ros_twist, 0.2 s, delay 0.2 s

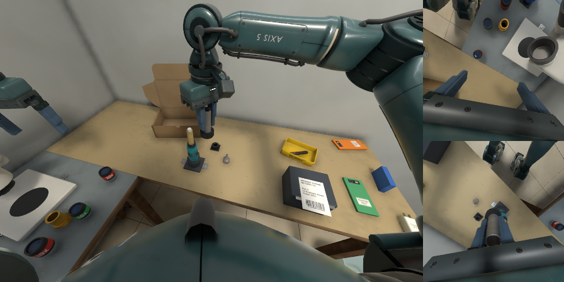R 420 -6 234, -2 0 -100, -61 79 1, 22. L 408 431 243, 0 0 -100, 0 100 0, 110. Base. Head -3 46. Camera 110 -4 481, 70 -3 -72, -5 -100 0

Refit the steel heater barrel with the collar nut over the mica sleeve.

right_twist: {linear: {x: 0.040, y: 0.076, z: -0.025}, angular: {x: 0.02, y: 0.01, z: 0.08}}
right_gripper: {position: 0.000}
left_twist: {linear: {x: 0.000, y: 0.000, z: 0.000}, angular: {x: 0.00, y: 0.00, z: 0.00}}
left_gripper: {position: 0.110}
cmd_vel: {linear: {x: 0.000, y: 0.000}, angular: {z: 0.00}}
head: {pan: 0.00, tilt: 0.00}
